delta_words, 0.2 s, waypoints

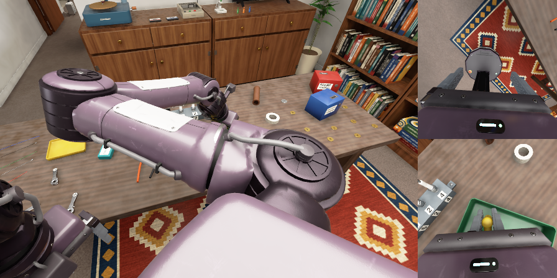R 67 527 576, 28 84 47, 86 0 -51, 19. L -215 381 68, 0 100 0, 47 0 88, 110. Camera 592, 0 73 69, 100 0 0

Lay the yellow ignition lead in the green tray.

R left 9 down 41 near 1 tipleft 1 close 19 L right 0 tipaway 0
